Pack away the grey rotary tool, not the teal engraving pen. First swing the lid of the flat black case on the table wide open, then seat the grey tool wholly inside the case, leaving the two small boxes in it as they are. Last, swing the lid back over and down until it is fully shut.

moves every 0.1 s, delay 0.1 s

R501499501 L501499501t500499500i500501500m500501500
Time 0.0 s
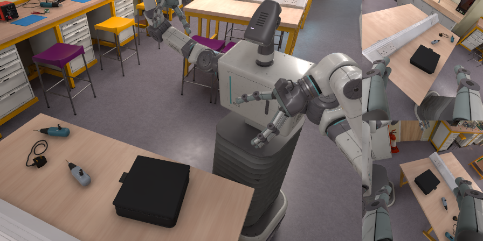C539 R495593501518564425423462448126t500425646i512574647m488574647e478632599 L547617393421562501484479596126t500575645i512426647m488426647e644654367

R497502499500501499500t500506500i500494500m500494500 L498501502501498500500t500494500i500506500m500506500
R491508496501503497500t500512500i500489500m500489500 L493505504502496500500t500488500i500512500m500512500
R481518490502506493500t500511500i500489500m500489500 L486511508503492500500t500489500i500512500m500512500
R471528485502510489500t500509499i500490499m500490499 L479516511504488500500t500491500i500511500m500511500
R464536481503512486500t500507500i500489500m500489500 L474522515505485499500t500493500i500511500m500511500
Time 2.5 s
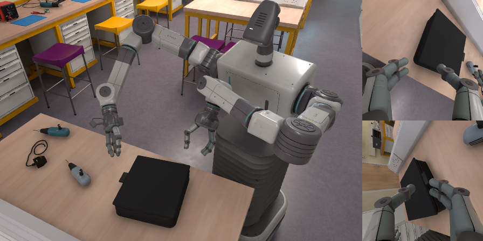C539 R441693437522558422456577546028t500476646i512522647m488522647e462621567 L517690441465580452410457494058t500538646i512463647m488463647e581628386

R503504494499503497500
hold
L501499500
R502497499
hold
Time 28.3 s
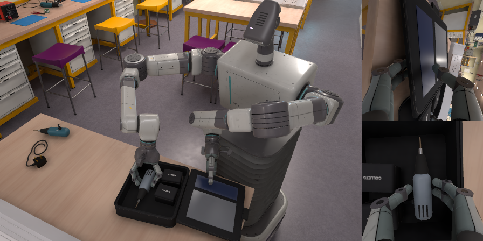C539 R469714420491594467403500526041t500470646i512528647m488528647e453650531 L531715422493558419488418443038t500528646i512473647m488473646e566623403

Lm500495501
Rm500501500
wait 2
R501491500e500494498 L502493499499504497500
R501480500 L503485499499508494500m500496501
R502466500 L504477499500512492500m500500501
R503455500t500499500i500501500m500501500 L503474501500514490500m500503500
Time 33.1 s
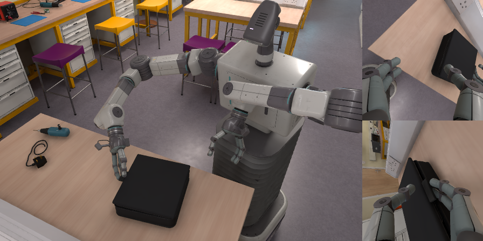C539 R448703421521557421461579547029t500476645i512522646m488523647e456666559 L542688430466581452410457491089t500554646i512448647m488448647e606601385

R501501500
R501501500
R501501500
R501502502
R496501508
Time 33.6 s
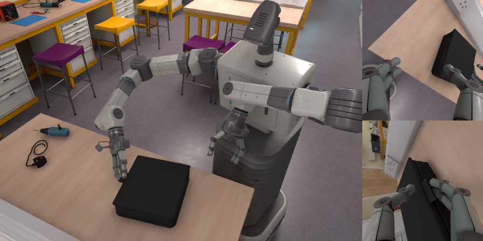C539 R448705421521557421461579547030t500476645i512522646m488523646e457666559 L542688430466581452410457491089t500554646i512448647m488448647e606601385

R491498515t500497500i500504500m500503500e502497510
R487487524t500491500i500509500m500509500e503491517
R485475531t500486500i500514500m500514500e504487523
R486466533t500483500i500517500m500517500
R488462531t500483500i500518500m500518500
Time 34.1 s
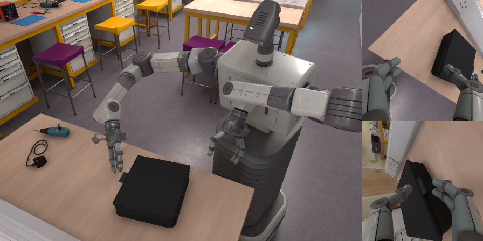C539 R442701430521557421460579547045t500468646i512530647m488530646e458663567 L542688430466581452410457491089t500554646i512448647m488448647e606601385

R493468523
R495478515m500507500
R499489507
hold
hold
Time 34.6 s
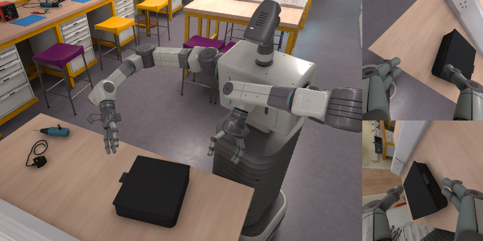C539 R438688442521557421461579547079t500452646i512548647m488548647e461657576 L542688430466581452410457491089t500554646i512448647m488448647e606601385

hold
hold
hold
hold
hold
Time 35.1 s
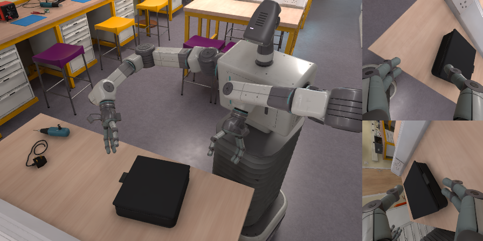C539 R438688442521557421461579547079t500451646i512548647m488548647e461657576 L542688430466581452410457491089t500554646i512448647m488448647e606601385

hold
hold
hold
hold
hold
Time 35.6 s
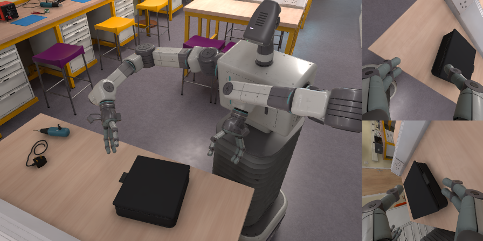C539 R438688441521557421461579547079t500451646i512548647m488548647e461657576 L542688430466581452410457491089t500554646i512448647m488448647e606601385

done
